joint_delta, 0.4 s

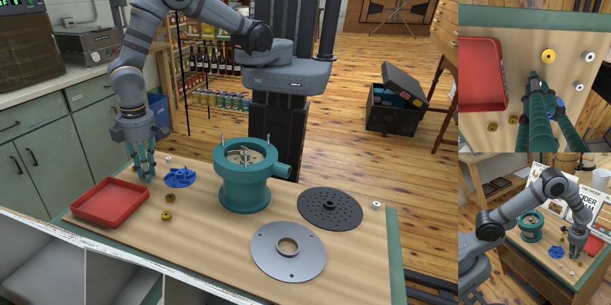R joints 13 19 54 96 -8 34 6, 553 -243 844, 0 0 -100, -72 -69 0, 24. Torso joints 807. Base. Camera 1078 255 1334, -78 -34 -52, -38 92 -2

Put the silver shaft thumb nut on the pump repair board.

R496502500503499494508513 B500500500
